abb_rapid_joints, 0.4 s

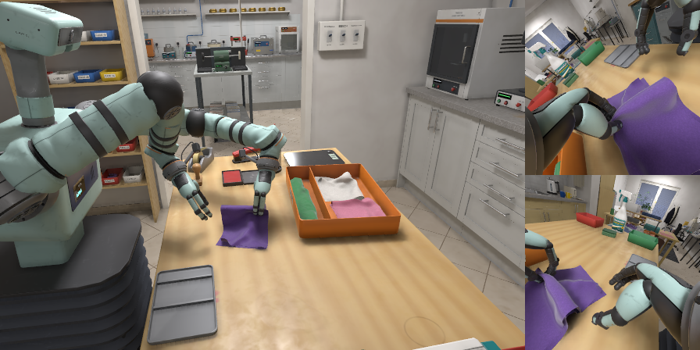R joints 127 9 -105 106 -120 114 -7, 373 19 992, 50 5 -87, 9 -100 0, 55, tips 12 6 104, 18 73 105, 3 73 105. L joints 80 37 -67 70 142 -86 -29, 512 38 961, -17 2 -99, 14 99 0, 0, tips 13 -36 103, 18 -48 104, 4 -49 104. Torso joints 262. Base. Camera 432 -791 1448, 11 90 -41, 99 -13 -3
T_ROB_R: MoveAbsJ [127.0,8.5,-104.8,106.3,-120.4,113.9,-7.2], vmax, fine, tool0;
T_ROB_R: g_MoveTo 54.7;
T_ROB_R: Set_thumb [12.5,5.8,104.3];
T_ROB_R: Set_index [17.8,73.2,105.3];
T_ROB_R: Set_middle [3.4,73.1,105.1];
T_ROB_L: MoveAbsJ [80.3,36.9,-66.9,69.6,141.6,-85.6,-28.6], vmax, fine, tool0;
T_ROB_L: g_MoveTo 0.4;
T_ROB_L: Set_thumb [13.4,-35.6,102.5];
T_ROB_L: Set_index [17.5,-48.0,104.2];
T_ROB_L: Set_middle [3.7,-49.1,104.2];
Set_torso [261.6];
Set_base [0.0,0.0,0.0];

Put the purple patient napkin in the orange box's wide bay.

T_ROB_R: Set_thumb [12.5,5.7,104.3];
T_ROB_R: Set_index [17.8,73.4,105.3];
T_ROB_R: Set_middle [3.4,72.7,105.1];
T_ROB_L: MoveAbsJ [82.2,34.0,-67.2,63.1,145.0,-90.0,-28.5], vmax, fine, tool0;
T_ROB_L: g_MoveTo 0.1;
T_ROB_L: Set_thumb [14.3,-42.2,100.2];
T_ROB_L: Set_index [17.4,-41.9,102.1];
T_ROB_L: Set_middle [3.7,-46.9,103.3];
Set_base [-0.1,0.1,0.0];
